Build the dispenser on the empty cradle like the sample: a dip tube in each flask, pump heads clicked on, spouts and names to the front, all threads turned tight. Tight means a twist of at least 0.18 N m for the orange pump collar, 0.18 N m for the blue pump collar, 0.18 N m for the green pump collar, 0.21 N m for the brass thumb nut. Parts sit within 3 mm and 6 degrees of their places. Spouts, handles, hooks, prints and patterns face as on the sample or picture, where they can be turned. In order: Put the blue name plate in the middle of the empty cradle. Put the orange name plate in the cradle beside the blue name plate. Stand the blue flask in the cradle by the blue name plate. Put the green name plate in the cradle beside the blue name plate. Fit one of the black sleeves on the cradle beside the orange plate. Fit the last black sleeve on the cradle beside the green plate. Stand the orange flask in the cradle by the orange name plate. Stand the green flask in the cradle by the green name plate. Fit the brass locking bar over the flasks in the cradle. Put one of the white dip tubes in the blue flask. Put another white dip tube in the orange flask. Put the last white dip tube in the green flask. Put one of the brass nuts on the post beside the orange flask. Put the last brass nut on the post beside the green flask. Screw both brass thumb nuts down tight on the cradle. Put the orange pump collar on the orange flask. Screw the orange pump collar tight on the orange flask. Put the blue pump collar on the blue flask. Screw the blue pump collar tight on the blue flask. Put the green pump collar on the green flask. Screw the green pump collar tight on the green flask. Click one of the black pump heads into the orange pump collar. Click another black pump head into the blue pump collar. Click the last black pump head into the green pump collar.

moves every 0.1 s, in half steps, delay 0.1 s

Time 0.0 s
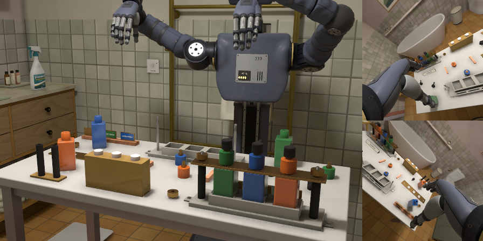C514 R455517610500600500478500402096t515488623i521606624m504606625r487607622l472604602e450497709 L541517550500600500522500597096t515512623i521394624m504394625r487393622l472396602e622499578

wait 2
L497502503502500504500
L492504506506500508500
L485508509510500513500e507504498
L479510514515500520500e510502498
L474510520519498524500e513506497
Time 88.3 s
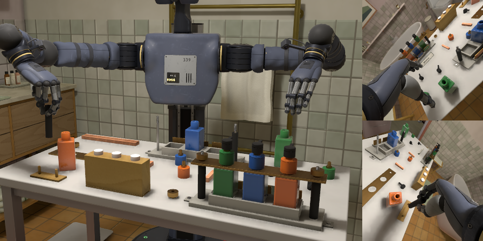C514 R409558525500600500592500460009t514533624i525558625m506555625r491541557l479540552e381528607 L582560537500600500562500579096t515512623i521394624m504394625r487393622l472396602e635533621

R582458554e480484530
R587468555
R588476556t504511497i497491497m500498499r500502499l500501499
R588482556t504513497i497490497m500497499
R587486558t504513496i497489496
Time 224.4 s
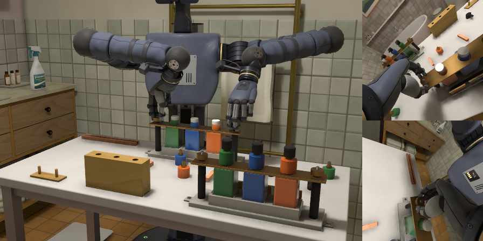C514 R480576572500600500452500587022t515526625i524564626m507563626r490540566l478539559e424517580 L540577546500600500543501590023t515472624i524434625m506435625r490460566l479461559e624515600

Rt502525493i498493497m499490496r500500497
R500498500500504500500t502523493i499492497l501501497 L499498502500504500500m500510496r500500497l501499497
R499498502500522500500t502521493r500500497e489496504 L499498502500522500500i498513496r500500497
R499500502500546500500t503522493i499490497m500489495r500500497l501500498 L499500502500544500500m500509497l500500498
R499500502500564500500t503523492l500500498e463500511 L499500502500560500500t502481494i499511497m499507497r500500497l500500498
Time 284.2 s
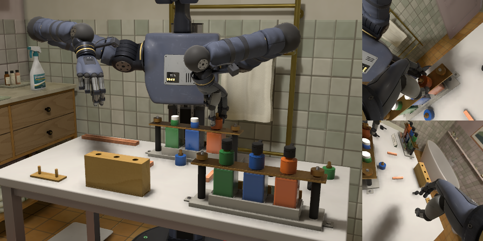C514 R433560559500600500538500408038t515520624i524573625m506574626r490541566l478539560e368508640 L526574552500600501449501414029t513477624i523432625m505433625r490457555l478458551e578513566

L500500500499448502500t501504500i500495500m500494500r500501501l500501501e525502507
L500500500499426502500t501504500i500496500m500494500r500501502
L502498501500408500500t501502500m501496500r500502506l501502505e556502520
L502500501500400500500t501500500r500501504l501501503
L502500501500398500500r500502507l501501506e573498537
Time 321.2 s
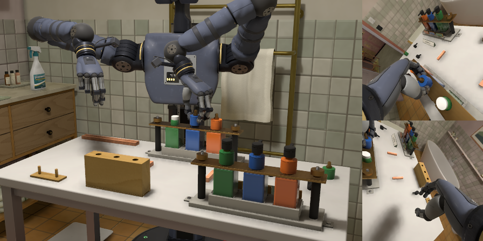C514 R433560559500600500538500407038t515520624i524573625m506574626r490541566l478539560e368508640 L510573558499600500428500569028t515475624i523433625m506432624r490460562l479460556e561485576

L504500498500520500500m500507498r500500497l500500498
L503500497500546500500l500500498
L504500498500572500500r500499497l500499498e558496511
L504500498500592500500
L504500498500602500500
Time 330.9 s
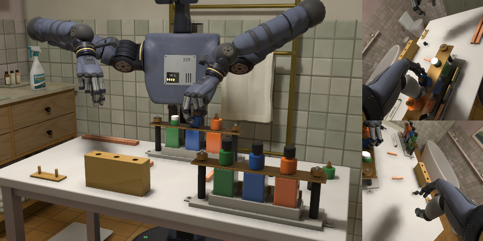C514 R433560559500600500538500408038t515520624i524573625m506574626r490541566l478539560e368508640 L510574558500600499587500549027t515475624i524433625m506433625r490458556l478458551e603494588

L503500497500562500500e530596476
L501500498500570500500e517602470
L503500500503578500500e501600464
L504502498503588500500
L504502498501598498500
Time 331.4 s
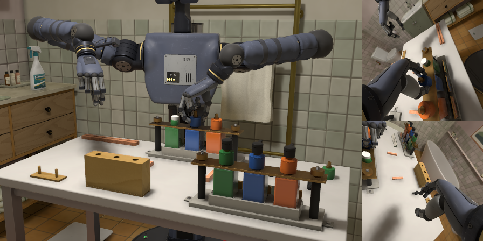C514 R434560559500600499538500407038t515520624i524573625m506574626r490541566l478539560e368508640 L510574558499600499599500486027t515474624i524432626m506433626r490458556l478458551e608518581

L503500500500602500500
L504500498501602498500
L504500498501604498500e419510454
L504500498500604497500t501482495i498513496m500514495e412498459
L501500498498604499500e411488466
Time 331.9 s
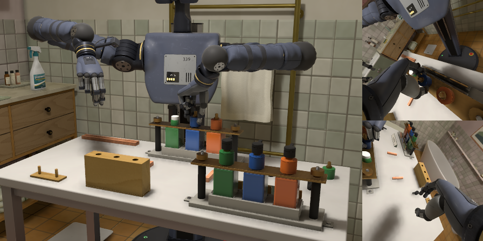C514 R433560559500600500538500408038t515520624i524573625m506574626r490541566l478539560e368508640 L510574558498600500545501411027t513474624i524432626m506431626r490458556l478458551e591527568

L501500498500604497500e413486473
L503500497498604496500t503481494m500513495e420478481
L503500497497602497500e425452491
L501498498498588499500e436428502
L503498497500568497500e448426510
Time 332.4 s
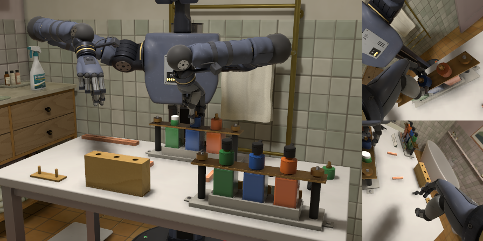C514 R434560559500600500538500408038t515520624i524573625m506574626r490541566l478539560e368508640 L510574558498600500454499411027t512475624i524434625m506432625r490458556l478458551e570521562

L503498497500540497500t504479495i498510498
Le486480504
L503498497498502499500
hold
Lt504482495i499509497m499510496
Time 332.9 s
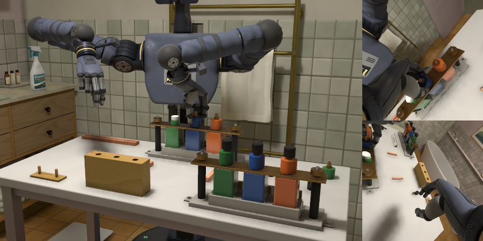C514 R434560559500600500538500408038t515520624i524573625m506574626r490541566l478539560e368508640 L510574558499600500433500425028t513476624i523434626m506433625r490458556l478458551e563511564

Lt502492499i500504499m500504499
Lt500501500i500499500m500499500
Lt500502500i500498500m501498500
L503500497498496499500t500503500i500497500m500497500
L501500498498482499500t500504500i500496500m500496500
L500500500500464500500t501504500i500494500m500495500r500500503l500501503
L499500502502444501500t502502500r500501504e524502502
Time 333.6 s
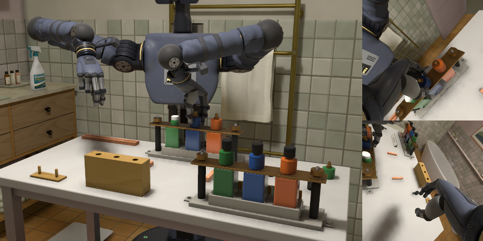C514 R434560559500600500538500408038t515520624i524573625m506574626r490541566l478539560e368508640 L510574558499600499438499422035t512479625i524430626m506429626r490458556l478458551e564511564

L500498500500428500500m500498500r500502507l501502506
L500498500500432500500
L502500501502446501500t501500500r500500504l500500503e538500508
L500500500502468501500r500500502l500500502
Lr500500502l500500502
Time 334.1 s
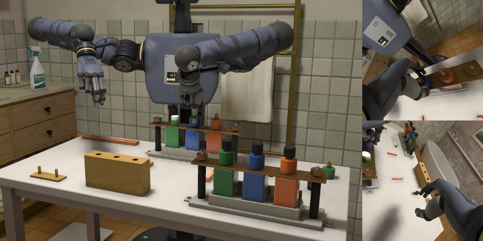C514 R434560559500600500538500408038t515520624i524573625m506574626r490541566l478539560e368508640 L510574558499600500489500401041t514481625i524426625m506425626r490459563l479461557e573512565

hold
Lr500500502
Lt500497500i500503500m500503500
Lt500489500i500511500m500511500
Lt501495499i500503499m500503499
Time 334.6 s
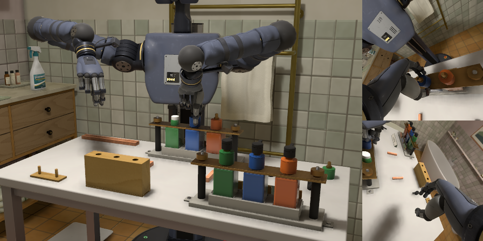C514 R434560559500600500538500408038t515520624i524573625m506574626r490541566l478539560e368508640 L510574558499600500494500400038t515480625i524427626m506427626r490459566l478461559e574511565

Lt501489498i499504499m500505498r500500497l501500498
Lt502484495i499505498m500507496
Lt501482495i499507498m499509497l501500497
Li499509498m499511497r500500497
Lt500489498i499506499m500508498l500500498
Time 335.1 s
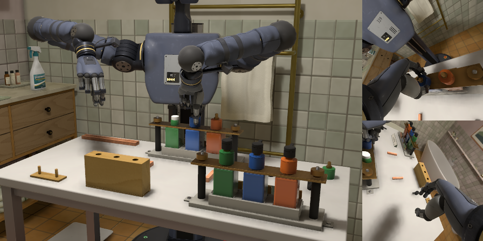C514 R434560559500600500538500408038t515520624i524573625m506574626r490541566l478539560e368508640 L510574558499600500494500400027t515473624i523432625m506429625r490460563l479461557e574512565

Lr500500497l500500498
Lt500488497r500500497l500500498
Ll500499498
L500500500500508500500r499500497l500499498
L502500501500516500500
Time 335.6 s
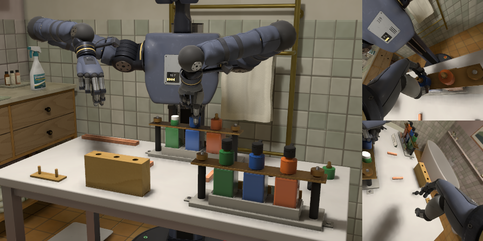C514 R434560559500600500538500408038t515520624i524573625m506574626r490541566l478539560e368508640 L510574558499600500493500400028t515474624i523432625m507430625r491460559l479460553e574511565

L500498500498524499500
L500498500498532499500r500499499l500499498
L500500500500536500500e474494497
L500500500500538500500
L500498500500536500500r500499499
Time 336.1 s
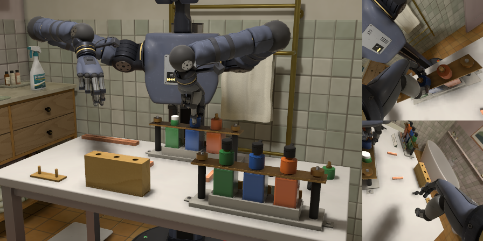C514 R434560559500600500538500408038t515520624i524573625m506574626r490541566l478539560e368508640 L510574558499600500466500406028t515474624i523432625m507430625r490459557l478459551e569511564

L500500500500534500500
L502500501500532500500
L502498501498528499500t499488497r500498499
L502498501498524499500e489492501
L502500501500522500500
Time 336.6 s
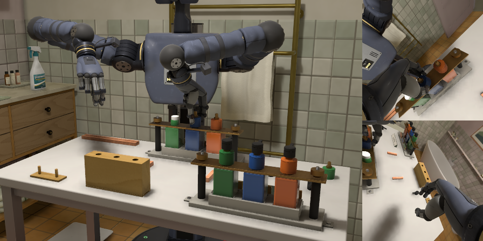C514 R434560559500600500538500408038t515520624i524573625m506574626r490541566l478539560e368508640 L510574558500600500440500420028t515474624i523433625m506430625r490457556l478459551e565512564

L502500501500514500500
hold
Li500505499
Lt500485496i500506498
Lt500486496
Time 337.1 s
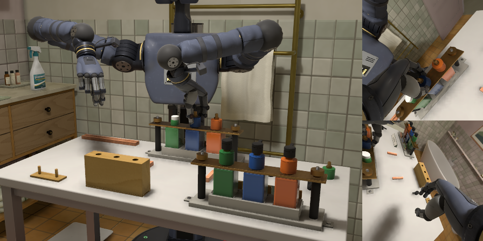C514 R434560559500600500538500408038t515520624i524573625m506574626r490541566l478539560e368508640 L510574558499600500434499425028t515474624i523433625m506430625r490457556l478459551e563511564

Lt500494499i500502500m500503500
Lt500501500i499499500m500499500
Lt500502500i499498500m500498500
L500500500500498500500t500503500i499496500m500497500
L500500500500484500500t500503500i500495500m500496500
L500500500500464500500t500503500m500498500
L500500500502444501500r500501502l500501501e527498504
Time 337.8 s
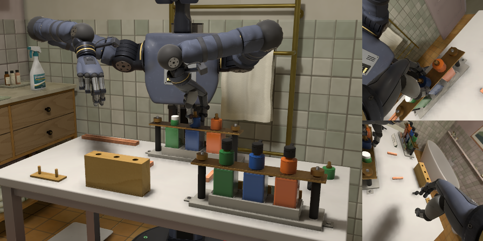C514 R434560559500600500538500408038t515520624i524573625m506574626r490541566l478539560e368508640 L510574558500600500437500422035t515478624i523429625m507427625r490457556l478459551e564511564

L503498500502428501500t500502500r500502504l500501503
L501498498500432500500i501499500r500504505l501502506
L500500500500446500500r500502506e533500507
L499500502500468500500r500501503
Lr500501503l500500502
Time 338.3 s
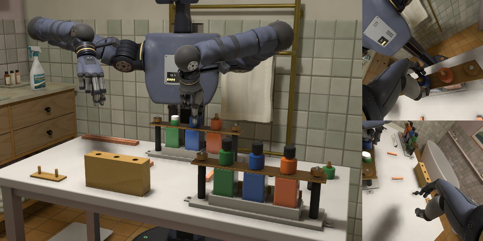C514 R434560559500600500538500408038t515520624i524573625m506574626r490541566l478539560e368508640 L510574558500600500489500401039t515480624i524427625m507426625r490460561l479461556e573512565

Lr500500502l500500502
hold
Lt500498500i500501500m500503500r500499503l500500502
Lt500490500i500510500m500505500
Lm500505500
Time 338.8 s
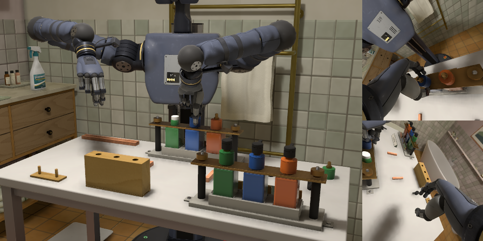C514 R434560559500600500538500408038t515520624i524573625m506574626r490541566l478539560e368508640 L510574558500600500494500400038t515480624i524427625m507427625r490460565l479461559e574511565

Lt500496500i500504500m499500500
Lt501498499i499499500m500502499
Lt501490497i499503499m500506498r500500498l501500499
Lt502482495i499508498m500511497r500500497l501500497
Lt502480494i499510497m500512496
Lt502480494i499510497r500500497
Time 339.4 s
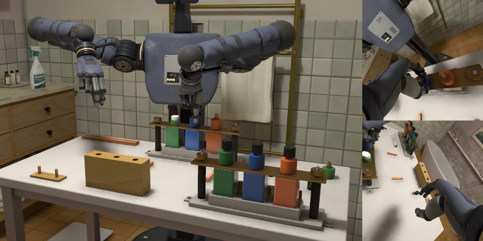C514 R434560559500600500538500408038t515520624i524573625m506574626r490541566l478539560e368508640 L510574558500600500494500400028t515474624i524432625m506429625r490460565l479461558e574511565

Lr500500497l500500498
Ll500500498
Li498509498r500500497l500499498
Lr500500497l501499498
L502500501500508500500
L502500501500516500500r500499497l500499498
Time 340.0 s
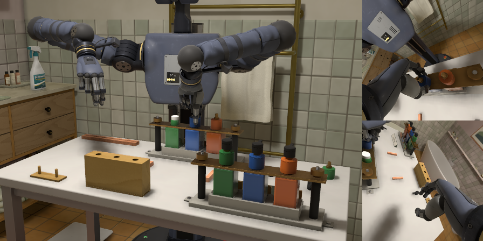C514 R434560559500600500538500408038t515520624i524573625m506574626r490541566l478539560e368508640 L510574558500600500494500400027t515473624i524433625m507430625r491460560l479460554e574511565

L500500500500524500500
L501500498500532500500
L500500500500536500500t501480494r499499499l500499498e477496497
L500500500500538500500
L500498500500536500500
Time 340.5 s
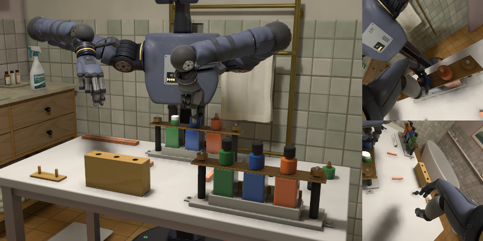C514 R434560559500600500538500408038t515520624i524573625m506574626r490541566l478539560e368508640 L510574558499600500470500405027t515473624i524433625m507430625r490459557l479459552e569512564

L502500501500534500500t500480494r500499499
L502500501500532500500e484494500
L502498501498528499500
L502500501498524499500
L502500501500522500500
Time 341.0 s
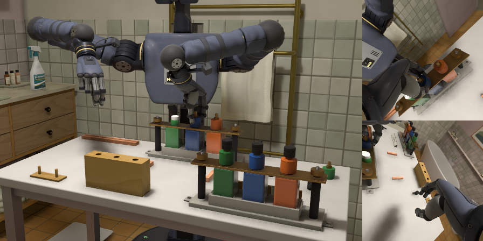C514 R434560559500600500538500408038t515520624i524573625m506574626r490541566l478539560e368508640 L510574558500600500442500419027t515474624i524433625m506430625r490458556l478458551e564511564

L502498501500514500500
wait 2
Lt501488497i499505499m500506498
Lt500498500i500501500m500501500
L502500501500498500500t500501500i500499500m500499500
L502500501500494500500t500502500i500497500m500497500
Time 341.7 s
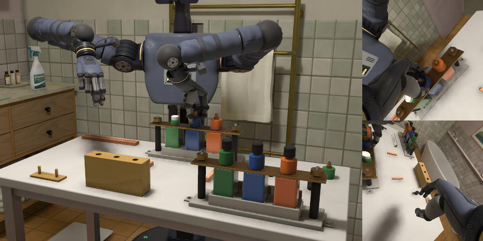C514 R434560559500600500538500408038t515520624i524573625m506574626r490541566l478539560e368508640 L510574558500600500434500425029t515475624i524433625m506430625r490458556l478458551e563511564

L501500498500474500500t500503500i500496500m500496500
L501500498500450500500t500503500i500496500m500496500e523500503
L502500501502426501500i500497500m500499500
L502500501500406503500t500502500i500497500r500500503l500501503e559500510
L500500500500398500500r500501504
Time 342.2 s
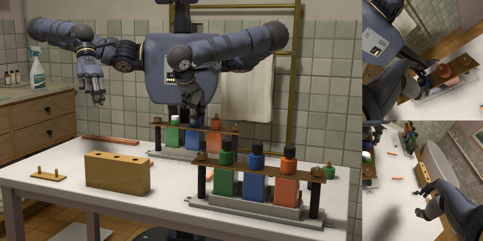C514 R434560559500600500538500408038t515520624i524573625m506574626r490541566l478539560e368508640 L510574558500600500473500404037t514479624i524428625m506426625r490458556l478458551e568512564

L501498498500400500500t501502500m500499500r500502507l501502506e573494521
L502500501502416501500m500499500l500501503
L500498500500438503500r500500504
L500500500502466501500r500500502l500500502e528496513
Lr500500502
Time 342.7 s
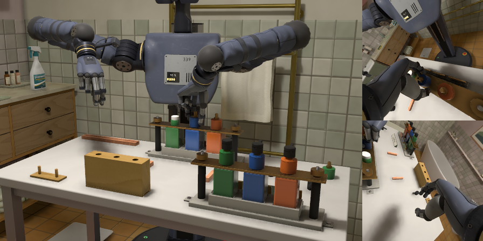C514 R434560559500600500538500408038t515520624i524573625m506574626r490541566l478539560e368508640 L510574558499600500546500411040t515481624i524426625m506425625r490459563l478460556e585511569

L499500502r500500502
Lr500500502l500500502
Lt500496500i500504500m500504500l500501502
Lt500492500i500508500m500508500
Lt500494499i500503499m500503499r500500499
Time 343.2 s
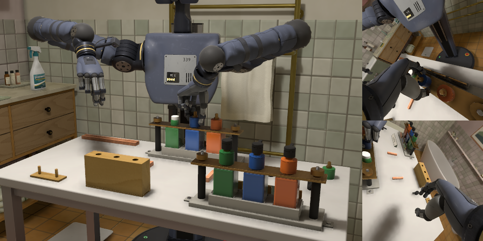C514 R434560559500600500538500408038t515520624i524573625m506574626r490541566l478539560e368508640 L510574558499600500548501412037t515479624i524428625m506427625r490459566l478461559e586511570

Lt501488498i499505499m500505498r500500497l501500498
Lt501483495i499507498m499507497
Lt501482495i499509498m499508497r500500497l501499497
L500498500500502500500t501485496i499509498m500509497r500500497l501499497
L500498500498518499500t501490498i499508499m500508498
